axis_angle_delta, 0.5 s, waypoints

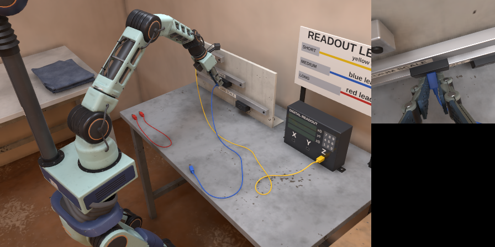R 740 62 144, 47 -10 -88, -22 -98 0, 16. Base. Camera -383 -889 919, 56 60 -56, 69 -72 -8

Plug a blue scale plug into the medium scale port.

position: -0.2 0.0 0.0; rotation: -0.39 -0.92 -0.10 0.2; gripper: 3.0
base: 0.0 0.0 0.0
